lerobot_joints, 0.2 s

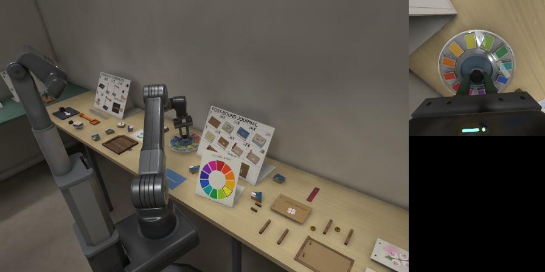R joints -53 68 45 0 67 164, 526 521 63, 0 0 -100, -94 35 0, 29. Torso joints 460. Base. Camera -180 -726 928, 48 70 -53, 80 -60 -7
{"j1.pos": -53.5, "j2.pos": 67.6, "j3.pos": 44.7, "j4.pos": 0.0, "j5.pos": 67.4, "j6.pos": 163.8, "grip.pos": 26, "t1.pos": 460.1, "forward.pos": 0.0, "left.pos": 0.0, "turn_left.pos": 0.0}

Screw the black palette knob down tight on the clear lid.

{"j1.pos": -53.4, "j2.pos": 67.8, "j3.pos": 44.5, "j4.pos": 0.0, "j5.pos": 67.5, "j6.pos": 163.8, "grip.pos": 40, "t1.pos": 460.0, "forward.pos": -0.1, "left.pos": 0.1, "turn_left.pos": 0.0}
